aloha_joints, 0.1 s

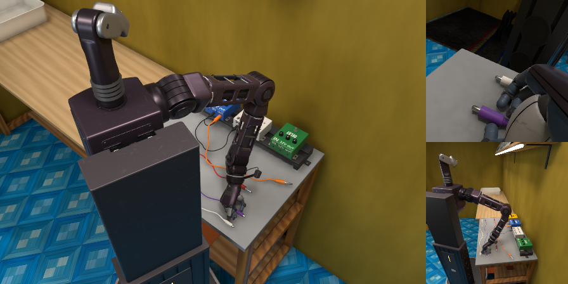R joints 22 73 -119 99 -70 25 69, -52 -313 -2, -39 -15 -91, -36 93 0, 12, tips 14 22 90, 14 57 91, 5 36 63, -8 34 56, -18 33 50. Torso joints 800. Base. Camera -618 124 1136, 59 -34 -73, -50 -87 0
[0.386, 1.282, -2.076, 1.736, -1.229, 0.428, 1.208, 0.15, 0.014, 0.022, 0.090, 0.014, 0.057, 0.091, 0.005, 0.036, 0.063, -0.008, 0.034, 0.056, -0.018, 0.033, 0.050, 0.800, 0.000, 0.000, 0.000]

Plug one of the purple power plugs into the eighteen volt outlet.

[0.384, 1.282, -2.075, 1.733, -1.225, 0.428, 1.202, 0.06, 0.014, 0.027, 0.090, 0.015, 0.052, 0.091, 0.005, 0.036, 0.063, -0.008, 0.034, 0.056, -0.018, 0.033, 0.051, 0.800, 0.000, 0.000, 0.000]
